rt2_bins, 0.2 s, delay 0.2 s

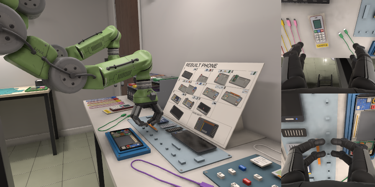R 469 -57 34, 0 -13 -99, -100 -1 1, 12, tips 18 -14 130, 18 14 131, -18 14 131, -18 -14 130. L 433 290 172, 0 0 -100, 0 -100 0, 126, tips 18 74 147, 18 -74 147, -18 -74 147, -18 74 147. Base. Camera 207 -693 303, 34 92 -19, 93 -36 -5

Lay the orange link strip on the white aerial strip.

0 136 133 125 121 128 128 230 128 128 128 128 128 128 128 128 128 128 128 128 128 128 128 128 128 128 0 128 128 128 128 128 128 128 128 128 128 128 128 128 128 128
